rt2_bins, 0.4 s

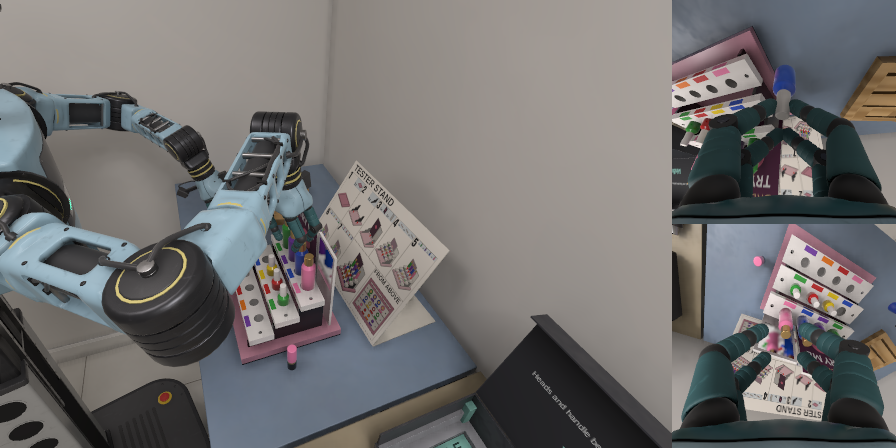R 453 -271 310, 15 3 -99, -20 98 0, 30, tips 18 -23 131, 19 23 131, -19 23 131, -19 -23 131. L 447 28 168, 33 -27 -90, 56 83 -5, 9, tips 18 11 131, 19 -14 131, -19 -7 130, -19 4 130. Base. Camera 168 -742 767, 50 61 -61, 80 -59 7

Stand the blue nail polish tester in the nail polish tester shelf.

0 128 127 128 128 128 128 187 128 128 128 128 128 128 128 128 128 128 128 128 151 60 140 120 132 174 255 128 128 128 128 128 128 128 128 128 128 128 128 128 128 128
